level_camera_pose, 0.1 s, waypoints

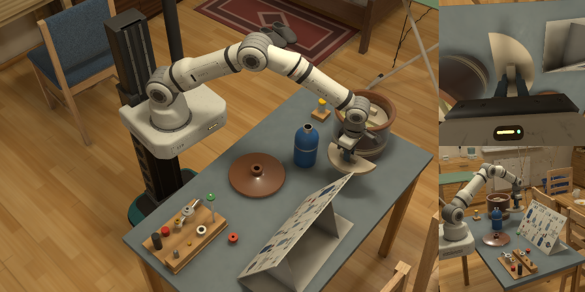R 370 1298 1106, 1 100 1, -65 1 -76, 18. Base. Camera 1467, -5 74 67, 100 6 0
R592825526501600501435501424018 B500500500

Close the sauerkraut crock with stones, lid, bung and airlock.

R598804538500600500440500420000
